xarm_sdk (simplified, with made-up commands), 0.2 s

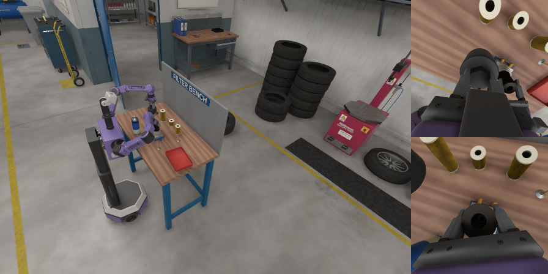R 493 30 1160, 46 30 -84, 55 -84 0, 61. L 507 195 1280, -1 0 -100, 42 -91 0, 41. Base. Camera -14 -1639 2517, 43 62 -66, 86 -50 9
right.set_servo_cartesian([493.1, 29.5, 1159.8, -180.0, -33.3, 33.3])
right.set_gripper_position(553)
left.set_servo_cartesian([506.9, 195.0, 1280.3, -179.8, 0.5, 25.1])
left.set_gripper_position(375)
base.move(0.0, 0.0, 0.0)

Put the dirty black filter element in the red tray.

right.set_servo_cartesian([488.7, 26.8, 1241.5, -180.1, -34.3, 33.2])
right.set_gripper_position(464)
left.set_servo_cartesian([502.9, 194.5, 1281.7, -179.9, -0.1, 25.1])
left.set_gripper_position(285)
